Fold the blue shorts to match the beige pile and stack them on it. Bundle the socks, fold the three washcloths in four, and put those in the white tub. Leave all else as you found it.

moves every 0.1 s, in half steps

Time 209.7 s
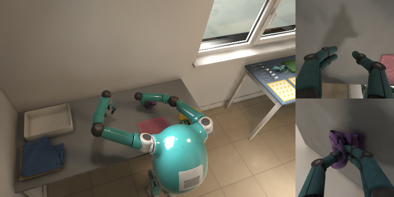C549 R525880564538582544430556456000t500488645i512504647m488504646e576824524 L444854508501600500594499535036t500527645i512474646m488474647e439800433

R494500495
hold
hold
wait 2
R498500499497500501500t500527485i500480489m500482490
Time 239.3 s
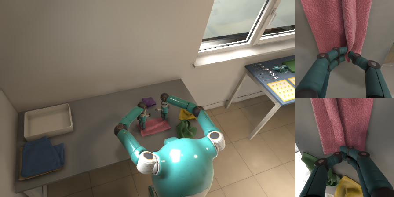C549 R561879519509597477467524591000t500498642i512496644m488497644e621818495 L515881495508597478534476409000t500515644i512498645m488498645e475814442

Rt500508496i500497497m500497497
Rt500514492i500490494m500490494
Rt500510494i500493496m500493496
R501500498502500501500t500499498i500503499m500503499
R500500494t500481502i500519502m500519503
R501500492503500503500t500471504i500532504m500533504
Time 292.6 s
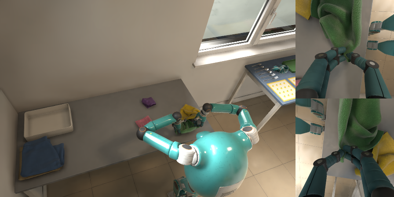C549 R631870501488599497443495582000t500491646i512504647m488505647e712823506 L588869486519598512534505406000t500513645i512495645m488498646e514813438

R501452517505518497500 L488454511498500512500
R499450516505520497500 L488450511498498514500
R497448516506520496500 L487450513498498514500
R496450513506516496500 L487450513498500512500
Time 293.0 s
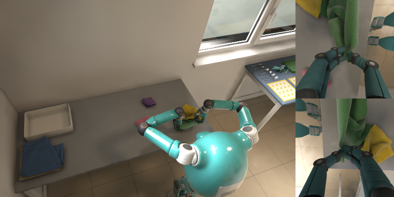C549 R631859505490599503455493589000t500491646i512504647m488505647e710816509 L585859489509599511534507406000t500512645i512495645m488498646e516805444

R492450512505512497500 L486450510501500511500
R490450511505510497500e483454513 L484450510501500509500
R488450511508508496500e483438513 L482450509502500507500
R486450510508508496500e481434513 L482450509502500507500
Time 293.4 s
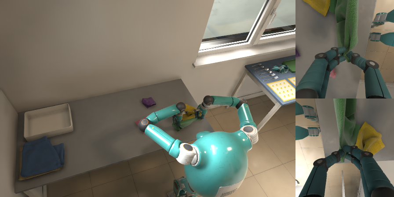C549 R629848507492599508462490592000t500491646i512504647m488505647e706806512 L582848491503599511533510406000t500512645i512495645m488498646e516798445

R483452507505508497500e478438510 L481452506501500509500
R482454505505508497500e474448508 L480454504501498509500
R478452503507506498500e471448505 L476452503503498509500
R475458500505504497500e471448505 L469458498502500507500
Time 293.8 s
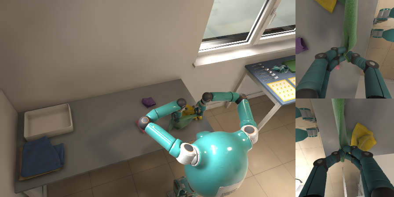C549 R625838508495599513467486593000t500491645i512504647m488505647e700794514 L577838492496599513533513407000t500512645i512495645m488498646e516791445

R471460499504502499500e470458503 L465460497503500503500
R466464495504500501500e466472502 L461466491
R463466492e462476500 L459466491504500501500
R463474492502500501500e465470499 L459472491
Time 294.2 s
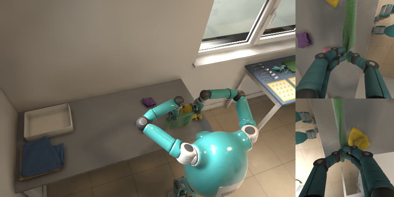C549 R617829507494599515467484593000t500492645i512504647m488505647e693786514 L569830490495599515533516407000t500512645i512495645m488498646e512786439

R466480493e470464496 L461478491
R473484493502500501500e476472496 L469484492501500503500
R481490494502500501500 L477490493
R490496497 L487494496
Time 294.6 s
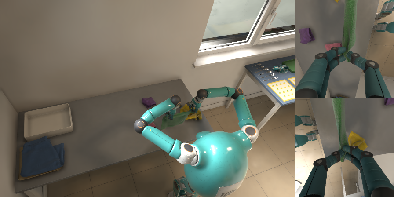C549 R611826506494598516468483593000t500492645i512504647m488505647e686781513 L563826489494598516532517407000t500512645i512495645m488498646e509784434

L494498498
hold
hold
hold
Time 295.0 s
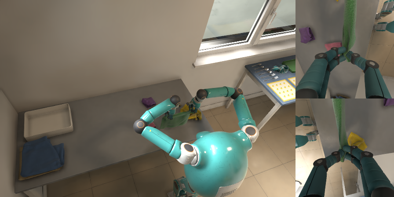C549 R610825505494598516468482593000t500492645i512504647m488505647e686780513 L562825489494598516532517407000t500512645i512495645m488498646e509784433

hold
hold
hold
hold
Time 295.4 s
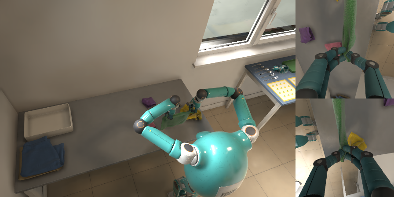C549 R610825505494598516468482593000t500492645i512504647m488505647e686780513 L562825489494598516532517407000t500512645i512495645m488498646e509784433

hold
hold
hold
hold
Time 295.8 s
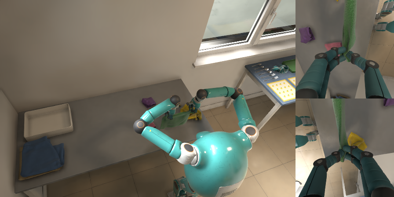C549 R610825505494598516468482593000t500492645i512504647m488505647e686780513 L562825489494598516532517407000t500512645i512495645m488498646e509784433

hold
hold
hold
hold
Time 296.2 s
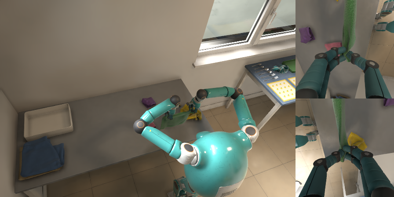C549 R610825505494598516468482593000t500492645i512504647m488505647e686780513 L562825489494598516532517407000t500512645i512495645m488498646e509784433

hold
hold
hold
hold
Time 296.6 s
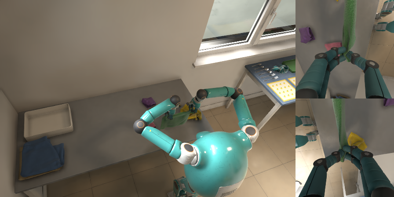C549 R610825505494598516468482593000t500492645i512504647m488505647e686780513 L562825489494598516532517407000t500512645i512495645m488498646e509784433

hold
hold
hold
hold
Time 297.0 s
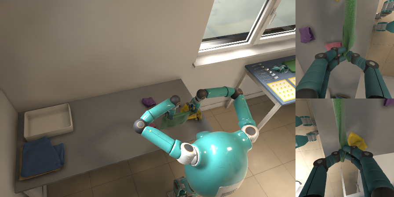C549 R610825505494598516468482593000t500492645i512504647m488505647e686780513 L562825489494598516532517407000t500512645i512495645m488498646e509784433

hold
hold
hold
hold
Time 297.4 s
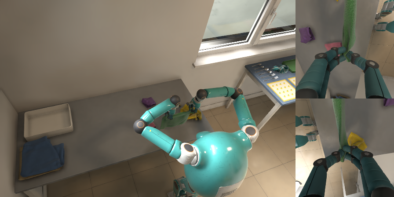C549 R610825505494598516468482593000t500492645i512504647m488505647e686780513 L562825489494598516532517407000t500512645i512495645m488498646e509784433

hold
hold
hold
B499500500
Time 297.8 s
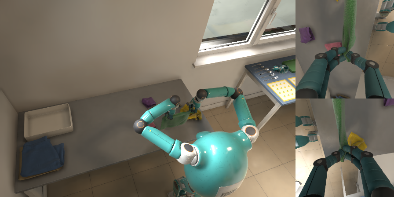C549 R610825505494598516468482593000t500492645i512504647m488505647e686780513 L562825489494598516532517407000t500512645i512495645m488498646e509784433

B490501500
R504502501 B476501500
B461501500
B450502500
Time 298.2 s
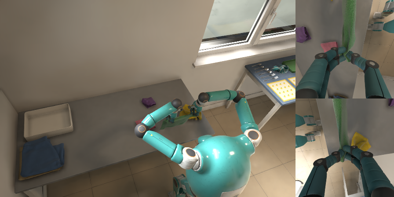C549 R614826495494598516468483593000t500492645i512504647m488505647e689780505 L565826478494599516532517407000t500512645i512495645m488498646e511784425

B443502500
B443502500
B448502501
B458501501
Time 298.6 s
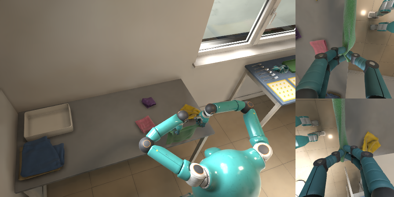C549 R621825471494598517467482593000t500492645i512504647m488505647e696780482 L573825454494598516532518407000t500512645i512495645m488498646e518784401

B471501500
B486501500
hold
hold
